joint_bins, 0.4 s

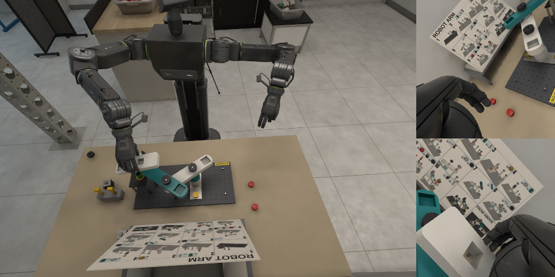R joints 111 22 -111 77 86 -53 45, 649 -53 287, 0 -1 -100, 97 26 0, 52, tips 13 7 105, 18 72 105, 3 72 105, -11 67 102, -23 65 92. L joints 118 102 -101 120 92 -71 3, 403 420 288, 0 0 -100, -96 27 0, 50, tips 13 -8 105, 20 -71 105, 6 -71 105, -8 -34 55, -18 -32 50. Torso joints 750. Base. Camera 957 267 899, -58 -9 -81, -11 99 -3

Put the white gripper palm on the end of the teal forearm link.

128 129 128 128 128 128 127 120 126 109 135 128 139 130 128 134 129 128 131 129 128 129 128 128 127 128 128 128 128 129 160 128 128 128 128 128 128 128 128 128 128 128 128 128 128 128 128 113 158 111
